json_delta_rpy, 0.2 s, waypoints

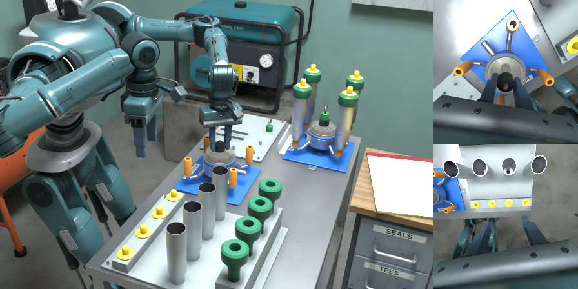R 347 -355 272, 1 1 -100, -2 -100 -1, 62. L 457 -52 111, 0 0 -100, -89 -46 0, 31. Base. Camera 650 -1209 783, -15 86 -49, 98 18 2

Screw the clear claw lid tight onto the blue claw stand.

{"right": {"position": {"x": -0.3, "y": 0.5, "z": 0.1}}, "left": {"position": {"x": 0.3, "y": 2.9, "z": -2.0}, "rotation": {"roll": 0.5, "pitch": 0.1, "yaw": -28.5}, "grip": 0.23}, "base": {"forward": 0.1, "left": 0.0, "turn_left": 0.0}}
